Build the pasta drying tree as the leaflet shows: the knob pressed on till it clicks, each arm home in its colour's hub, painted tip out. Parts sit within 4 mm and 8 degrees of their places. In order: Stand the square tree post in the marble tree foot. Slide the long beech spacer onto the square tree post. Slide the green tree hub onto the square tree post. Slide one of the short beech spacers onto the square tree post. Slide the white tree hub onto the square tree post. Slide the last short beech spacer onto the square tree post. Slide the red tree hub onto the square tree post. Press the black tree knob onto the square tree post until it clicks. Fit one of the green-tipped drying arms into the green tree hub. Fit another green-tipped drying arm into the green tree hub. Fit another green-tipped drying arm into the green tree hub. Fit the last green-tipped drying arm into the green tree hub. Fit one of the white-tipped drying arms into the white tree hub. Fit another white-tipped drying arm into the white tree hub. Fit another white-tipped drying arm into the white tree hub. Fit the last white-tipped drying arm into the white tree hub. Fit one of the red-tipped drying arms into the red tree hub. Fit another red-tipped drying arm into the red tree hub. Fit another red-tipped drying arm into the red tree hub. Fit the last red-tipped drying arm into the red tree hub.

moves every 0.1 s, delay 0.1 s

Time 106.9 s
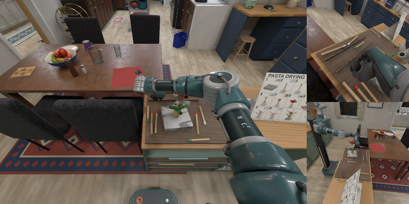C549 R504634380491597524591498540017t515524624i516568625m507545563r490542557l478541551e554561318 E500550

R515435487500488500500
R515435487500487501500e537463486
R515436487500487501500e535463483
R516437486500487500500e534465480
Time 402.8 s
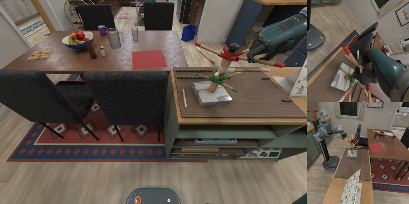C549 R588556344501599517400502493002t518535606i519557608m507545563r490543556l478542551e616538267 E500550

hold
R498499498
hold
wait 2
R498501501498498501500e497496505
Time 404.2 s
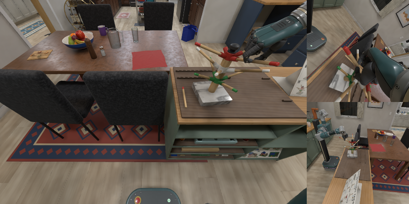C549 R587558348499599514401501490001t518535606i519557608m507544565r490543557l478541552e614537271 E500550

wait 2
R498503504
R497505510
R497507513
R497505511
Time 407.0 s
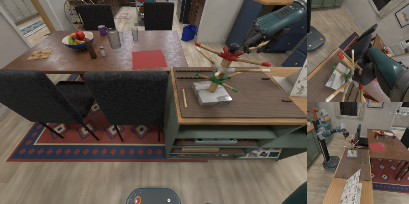C549 R587550351500599514401501490011t517529606i518565608m507543574r490540565l478540558e610533276 E500550

hold
hold
hold
R498498499
R498494499e499495501
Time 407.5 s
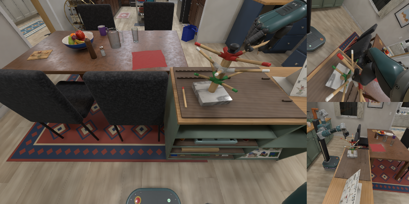C549 R587549351499599514401501490011t517529606i518565608m507543574r490540566l479539560e610532276 E500550

R499488499e500489501
R499482498e500482501
R499478498e499479501
R498473498e497478503
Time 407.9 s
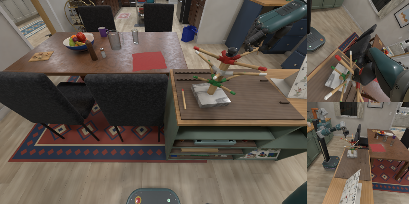C549 R587549351499599514401501490011t517529606i518565608m507543574r490540566l479539560e610533276 E500550

R498476499e498481503
R498479499e499481502
R500481499e500481501
R499480499e500480501
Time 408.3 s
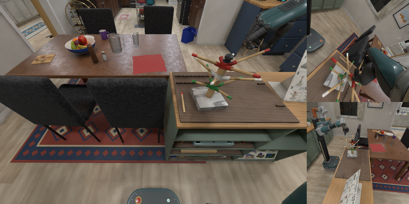C549 R587547351500599514401501490011t517529606i518565608m507543574r490540566l479539560e609532277 E500550

R499478498e500479501
R498477498e499479501
R499479498e499481501
R499482499e500483502
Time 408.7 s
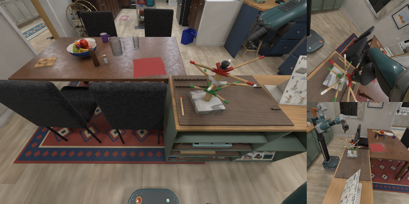C549 R587547351499599514401501490011t517529606i518565608m507543574r490540566l479539560e609532276 E500550

R499479499e500480502
R498477499e500477501
R498475498e499476501
R498478498e499479501
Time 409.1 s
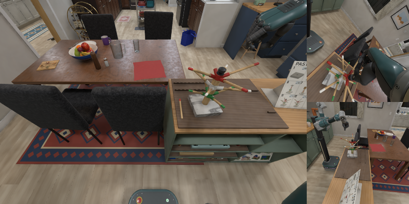C549 R587548351500599514401501490011t517529606i518565608m507543574r490540566l479539560e609533277 E500550

R499480499e499481502
R499480499e500481502
R499478499e500478501
R498476498e500477501
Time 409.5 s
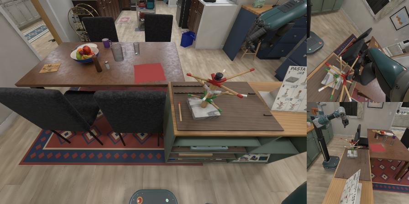C549 R587548351499599514401501490011t517529606i518565608m507543574r490540566l479539560e609533277 E500550

R498477498e500477500
R498482498e501479500
R499488499e501485500
hold
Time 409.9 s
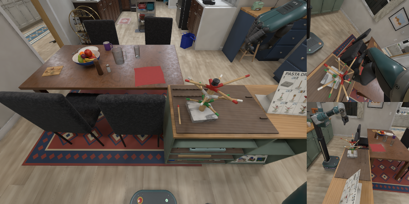C549 R587549351499599514401501490011t517529606i518565608m507543574r490540566l479539560e610533276 E500550

hold
R498499498
hold
hold
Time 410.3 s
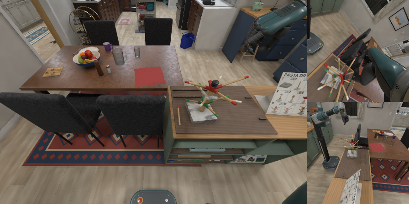C549 R587550351499599514401501490011t517529606i518565608m507543574r490540566l479539560e610532276 E500550

hold
R488517494501510500500
R476536489501520499500
R470547484502527499500
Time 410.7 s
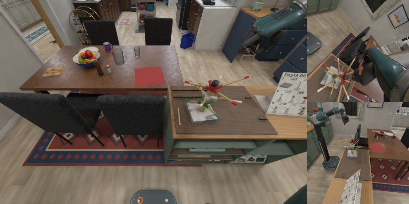C549 R584554350501599514400501498011t517529606i518565608m507543574r490540566l479539560e611534274 E500550

R470545485502530499500
R470544487503532500500
R470543489503533500500
R472541489503534500500
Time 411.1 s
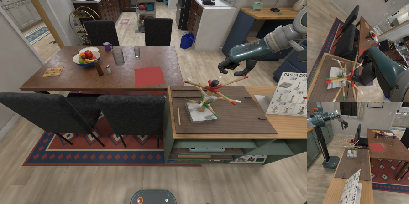C549 R573573346509598515408502539011t517529606i518565608m507543574r490540566l479539560e619543259 E500550

R473540489503535499500
R474538489503535499500
R474537490503534500500e499501502
R475535490503534500500
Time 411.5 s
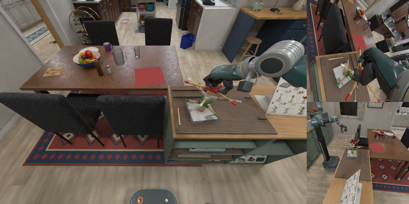C549 R563589342518598512436502577011t517529606i517565608m507543574r490540566l479539560e621547253 E500550

R476534491503535500500
R478534491505535504500
R479534492506535508500
R480534490507534510500
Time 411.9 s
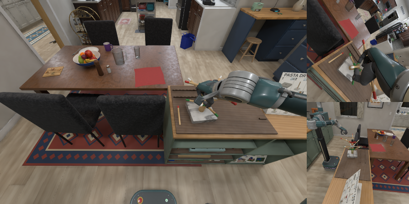C549 R555603339520598509479495598011t517529606i517565608m507543574r490540566l479539560e619547261 E500550

R479534490507534510500e484509538
R479534492507534510500
R480535494507534510500
R482537498507534510500
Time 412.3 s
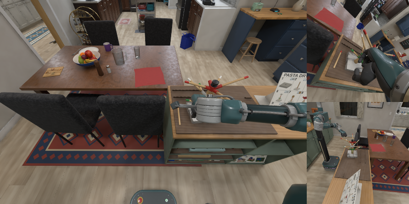C549 R547617336511599512526486596011t517529606i517565608m507543574r490540566l479539560e613551276 E500550

R485538502507534509500
R488539508507534509500e468532533
R492539514507533509500
R497537522507533510500
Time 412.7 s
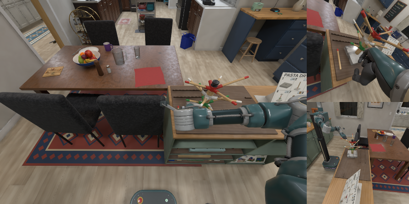C549 R541632338505598519568483572011t517529606i517565608m507543574r490540566l479539560e601564292 E500550

R501534527507533510500
R505531533507532509500e477525511
R507530537506531508500e476522511
R508530541506530508500e475521510
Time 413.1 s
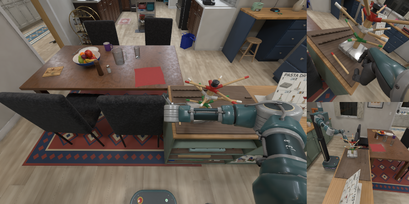C549 R542646350502596527594489533011t517529606i517565608m507543574r490540566l479539560e591576298 E500550

R508533542506528508500e473523509
R507537540506523507500e470523509
R504541535505517505500e467523508
R501539525503509502500e469520506
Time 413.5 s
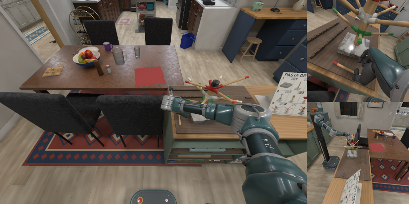C549 R545660367503594533600498497011t517529606i517565608m507543574r490540566l479539560e580585302 E500550

R499533515
R499519506
hold
hold
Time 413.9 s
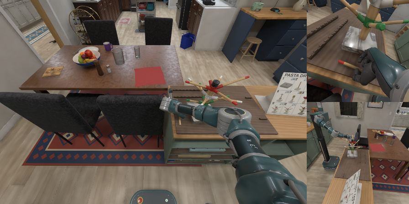C549 R546671373504594534600499492011t517529606i517565608m507543574r490540566l479539560e570592303 E500550

R499499499
hold
R499504499
R499512499500499500500
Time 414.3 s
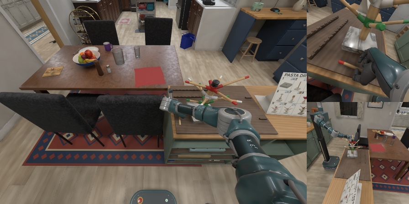C549 R546671373503594534600499492011t517529606i518565608m507543574r490540566l479539560e570592304 E500550

R500518498
R500516498
R499510499
R499504499
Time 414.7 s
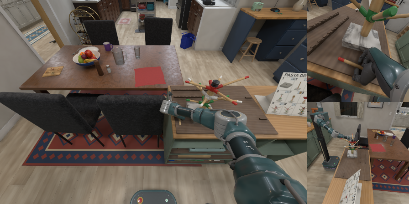C549 R546678372503594534600499493011t517529606i518565608m507543574r490540566l479539560e568595303 E500550

hold
hold
hold
Rt500505500i500495500
hold
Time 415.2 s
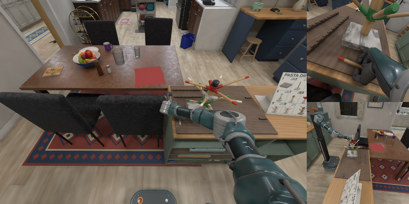C549 R546678373503594534600499493011t517529606i518565608m507543574r490540566l479539560e567595303 E500550

hold
Ri501495500
Ri501495500
Rt500502500i501495500
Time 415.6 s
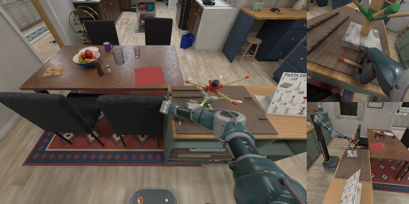C549 R546678373503594534600499493004t518533606i518560608m507543574r490540566l479539560e567595303 E500550

Rt500503500i500495500
Rt500500499i500499499
Rt500503498i500497498m500500499r500501498l500500498
Rt500506497i501494496m500500497r500500497
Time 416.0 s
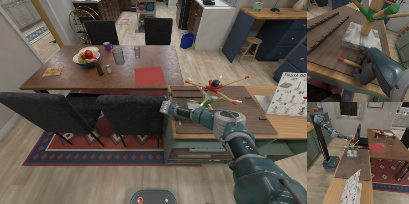C549 R546678373503594535600499493002t518533606i518557608m507543574r490540566l479539560e567595303 E500550

Rt501507497l501500497
Rt501507497i502493497m500500497r500500497
Rt501504498i501495498m500500497r500500497l501501497
Rt500502500i500497500m500500497r500500497
